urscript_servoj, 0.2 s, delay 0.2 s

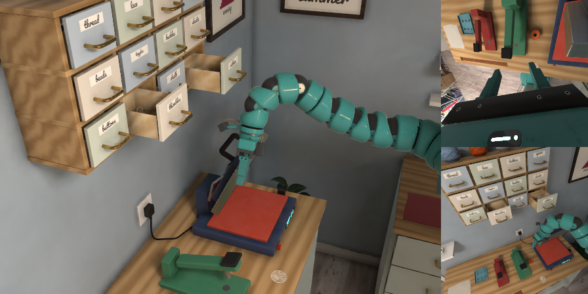R joints 56 33 -35 8 32 -37 20, 699 -75 1203, 6 38 -92, 19 -91 -36, 58. Torso joints 761. Camera 327 919 1944, 34 -79 -51, -92 -39 -2
servoj([0.9769, 0.5756, -0.6138, 0.1423, 0.5527, -0.6542, 0.3502])
rq_move(120)
set_torso([0.761])

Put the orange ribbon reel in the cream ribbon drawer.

servoj([0.9152, 0.5008, -0.6450, 0.1694, 0.2662, -0.6203, 0.1982])
